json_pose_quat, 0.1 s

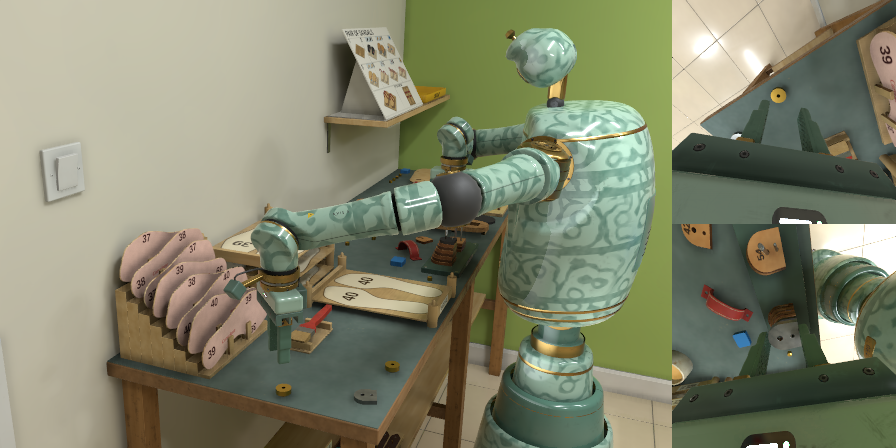R 309 -107 142, -1 0 -100, -100 0 1, 39. L 422 657 85, 1 0 -100, 72 -70 1, 39. Base. Camera -67 1599 645, 36 -88 -30, -92 -39 2
{"right": {"position": [0.309, -0.107, 0.142], "rotation": [0.003, 0.709, -0.705, -0.005], "gripper": 0.039}, "left": {"position": [0.422, 0.657, 0.085], "rotation": [0.004, 0.921, 0.388, 0.004], "gripper": 0.039}, "base": [0.000, 0.000, 0.000]}

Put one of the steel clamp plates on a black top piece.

{"right": {"position": [0.308, -0.101, 0.136], "rotation": [-0.010, 0.709, -0.705, 0.001], "gripper": 0.029}, "left": {"position": [0.423, 0.657, 0.085], "rotation": [0.003, 0.922, 0.388, 0.004]}}
